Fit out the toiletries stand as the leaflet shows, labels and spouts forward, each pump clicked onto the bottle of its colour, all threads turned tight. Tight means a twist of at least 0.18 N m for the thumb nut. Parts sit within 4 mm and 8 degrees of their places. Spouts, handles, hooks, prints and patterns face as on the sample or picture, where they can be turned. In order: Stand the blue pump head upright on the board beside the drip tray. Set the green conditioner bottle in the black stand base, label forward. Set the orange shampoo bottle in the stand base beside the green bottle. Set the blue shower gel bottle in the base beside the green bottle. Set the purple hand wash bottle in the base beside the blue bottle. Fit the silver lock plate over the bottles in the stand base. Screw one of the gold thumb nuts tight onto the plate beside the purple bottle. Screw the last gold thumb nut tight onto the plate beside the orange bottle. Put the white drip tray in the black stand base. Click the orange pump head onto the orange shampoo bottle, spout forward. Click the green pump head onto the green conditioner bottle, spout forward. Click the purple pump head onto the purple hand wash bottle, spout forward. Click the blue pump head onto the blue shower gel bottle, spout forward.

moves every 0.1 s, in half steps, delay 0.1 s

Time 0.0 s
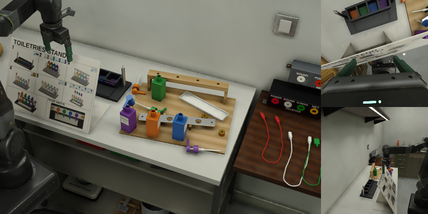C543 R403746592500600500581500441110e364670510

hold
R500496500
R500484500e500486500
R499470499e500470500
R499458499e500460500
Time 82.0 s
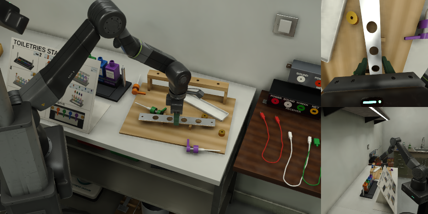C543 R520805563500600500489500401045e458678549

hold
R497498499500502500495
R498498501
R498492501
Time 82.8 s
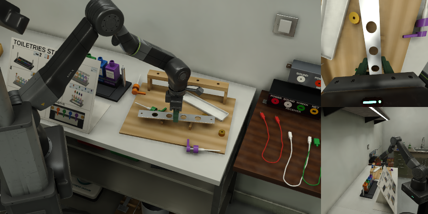C543 R517799565500600500488500401040e454674549

R427452560500508500500
R409458572500510500500
R402460577500510500500
R402458579500510500500
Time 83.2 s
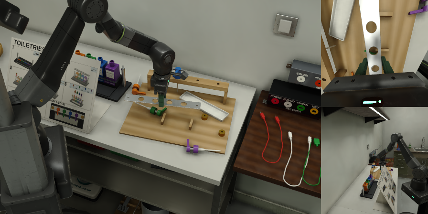C543 R500790580501600500481500402040e440664554

R402458579500510500500
R402460579501510502500
R402460577501510502500
R402458577500510500500
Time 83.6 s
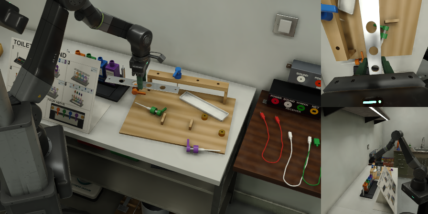C543 R478781597500600499474500404040e424658558

R402458579502510499500
R402460579501510502500
R403460578501508502500
R403458578501508502500
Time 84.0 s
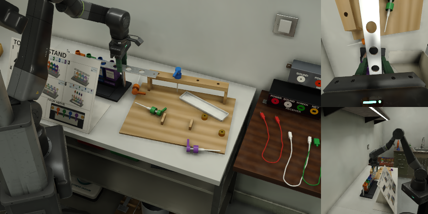C543 R457773614501600499467500406040e410654561

R401458578500510500500
R402466577500510500500
R407482573503510501500
R426508558503508501500
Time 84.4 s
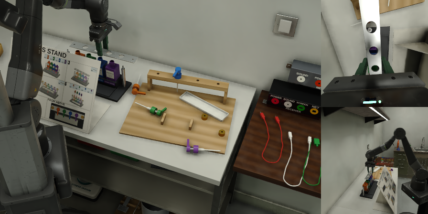C543 R436766631501600500459500409040e400654565

R454538536
R480548516501502502500
R492540503
R498522497500500500500
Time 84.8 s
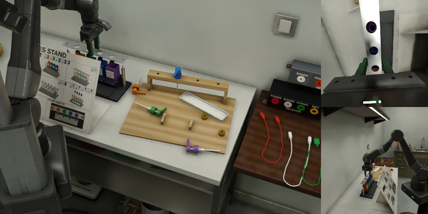C543 R430775637500600500457500410040e398658571

R499510498
hold
hold
hold
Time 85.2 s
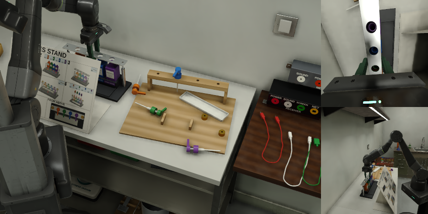C543 R430777637500600500458500409040e398659573

R499498496
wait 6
R499496496
hold
hold
hold
R498500497
R497504495
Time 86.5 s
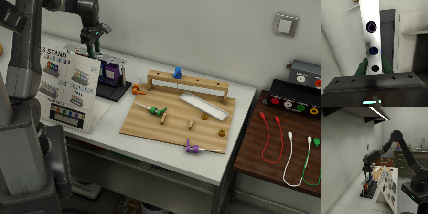C543 R430777636500600500458500409040e398659572

R497506495501498502500
R498508497
R499508498
R499508498
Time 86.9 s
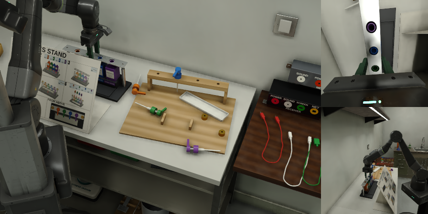C543 R430779636500600500458500409040e398659573

R498508497
R499508496
R499508496
R499508498
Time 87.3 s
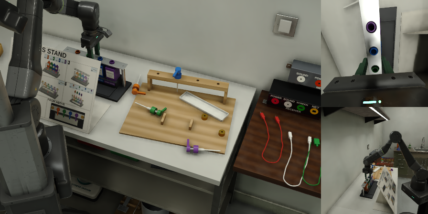C543 R430781636500600500458500409040e399660574

R499508498
R499508498
R498508497
R499504498
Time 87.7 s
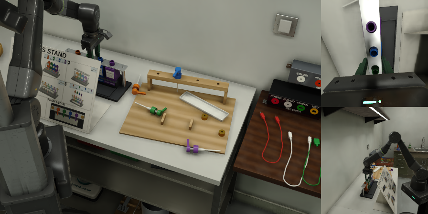C543 R430783636500600500458500409040e399661575

R499504498
hold
R499498498
hold
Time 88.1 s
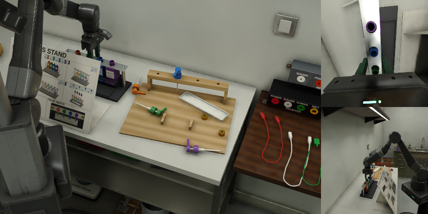C543 R430783636500600500458500409040e399661576

hold
hold
hold
hold
R498498497500500500515
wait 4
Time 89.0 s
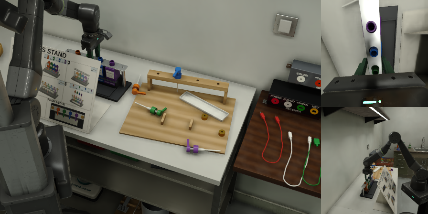C543 R430783636500600500458500409055e399661576

hold
R499496498
R499486498
R499472498
R498454497
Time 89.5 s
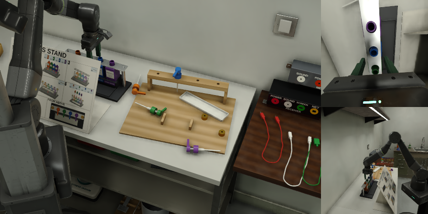C543 R430781636500600500458500409055e399660574

R504442492502498499495
R525446480502492499500
R552462462500486500500
R581488445498478501495
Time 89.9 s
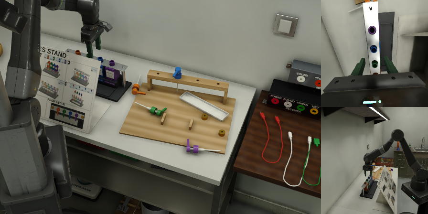C543 R434771633500600501462501407050e400655567

R597508433500472500500
R604516429500470500495
R606514428499468498500
R606516428499468498500
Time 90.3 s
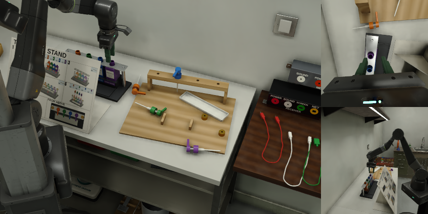C543 R455772619499600500482500402040e411656563

R603516427499468498500
R603516427502470499500
R604516429502470499500
R604516429499468498500
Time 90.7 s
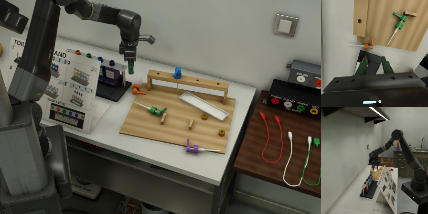C543 R478776604499600501505501400040e425658559

R604514429499468498500
R604514429499470498500
R604516429499470498500
R602516430499468498500
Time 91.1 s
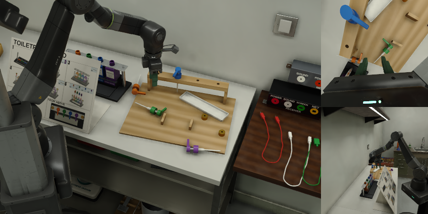C543 R501780589500600500528500404040e439664554

R602516430499468498500
R605516431500470500500
R604516429500470500500
R604516429501470497500
